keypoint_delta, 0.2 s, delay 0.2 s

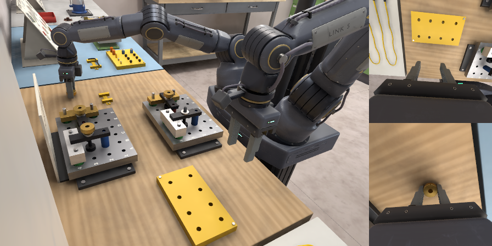R -399 525 905, -5 100 -1, -18 0 98, 33. L 155 367 445, 0 100 0, -46 0 89, 50. Base. Camera 540, 5 57 82, 100 -8 0

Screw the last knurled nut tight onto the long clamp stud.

R524465488494500533506500467 L500500500499500501499500501 B500500500
